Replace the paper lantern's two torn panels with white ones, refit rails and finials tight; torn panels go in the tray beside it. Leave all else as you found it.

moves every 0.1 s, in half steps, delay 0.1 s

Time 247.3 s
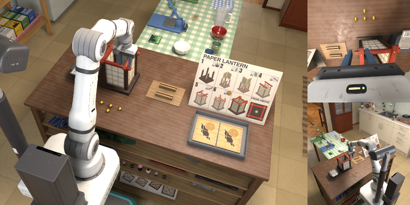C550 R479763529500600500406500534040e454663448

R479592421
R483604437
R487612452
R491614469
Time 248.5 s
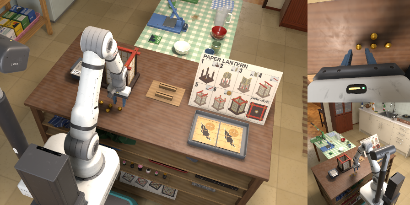C550 R473810507500600499406500533040e458670462

R500500500
hold
R500502500
R502514501
R502528501
R502540501
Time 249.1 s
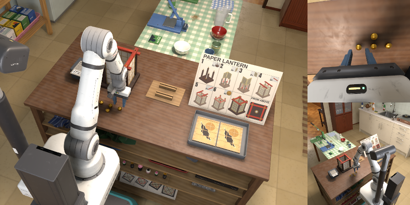C550 R473811507500600499406500533040e459671462

R500542500
R500534500
R500520500
R500508500
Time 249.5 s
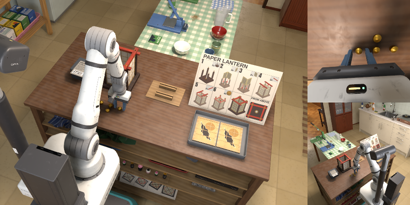C550 R473819507500600499406500533040e461676469

hold
hold
R500500500500498500460
hold
hold
